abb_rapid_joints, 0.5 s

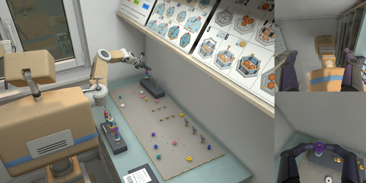R joints 110 17 118 65 18 12 -30, 460 -782 159, 23 -72 -66, -95 -30 0, 24, tips 0 -23 131, 0 18 131. L joints 157 -8 -143 78 -35 75 -88, 397 98 320, 0 0 -100, 0 -100 0, 126, tips 0 75 146, 0 -74 147. Torso joints 474. Base. Camera -953 -87 1001, 77 -32 -56, -42 -91 -5
T_ROB_R: MoveAbsJ [110.1,16.8,118.0,64.6,17.5,11.7,-29.6], vmax, fine, tool0;
T_ROB_R: g_MoveTo 23.5;
T_ROB_R: Set_thumb [0.0,-22.5,130.6];
T_ROB_R: Set_index [0.0,17.6,131.0];
T_ROB_L: MoveAbsJ [157.1,-8.1,-143.4,77.6,-35.3,75.3,-87.9], vmax, fine, tool0;
T_ROB_L: g_MoveTo 126.1;
T_ROB_L: Set_thumb [0.0,74.6,146.0];
T_ROB_L: Set_index [0.0,-74.1,146.5];
Set_torso [474.2];
Set_base [0.0,0.0,0.0];

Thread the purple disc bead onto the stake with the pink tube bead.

T_ROB_R: MoveAbsJ [110.0,16.8,118.1,64.5,17.5,11.6,-29.6], vmax, fine, tool0;
T_ROB_R: g_MoveTo 37.7;
T_ROB_R: Set_thumb [0.0,-31.4,130.2];
T_ROB_R: Set_index [0.0,27.0,130.7];
